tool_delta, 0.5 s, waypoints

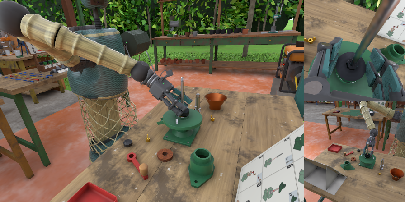R 102 318 628, 72 57 -39, -48 0 -88, 57. Base. Camera 453, -3 41 91, 100 8 0

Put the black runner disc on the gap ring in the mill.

R495499503500500500489 B500500500
